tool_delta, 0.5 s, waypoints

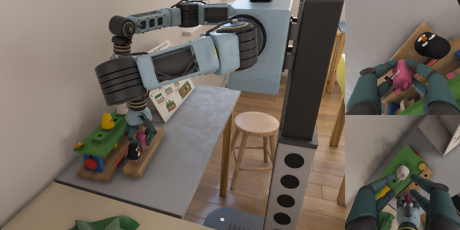R -199 405 981, -11 99 0, 92 10 39, 31, tips 19 -24 131, 19 24 131, -19 24 131, -19 -24 131. L -128 554 847, 0 100 0, -90 0 -43, 14, tips 21 13 128, 19 -17 130, -19 -17 130, -19 17 130. Base. Camera 631, -1 47 88, 100 3 0

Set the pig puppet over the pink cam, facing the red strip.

R500500500500500500501t500500500i500500500m500500500r500500500 L499508429500500500486t498471482i500545462m500546462r500453460
